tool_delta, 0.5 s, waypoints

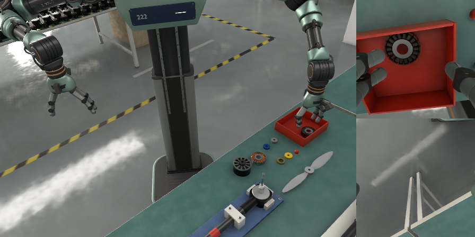R -430 573 783, 0 100 0, 100 0 4, 126, tips 0 -75 146, 12 74 147, -12 74 147. L 452 783 870, 0 100 0, -91 0 -41, 68, tips 0 43 146, 12 -42 147, -12 -42 147. Base. Camera 868, -6 64 77, 100 10 0

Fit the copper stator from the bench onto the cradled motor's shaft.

R500500500500500500500 L504612500500500566501t500501500i500499500m500500500 B500500500
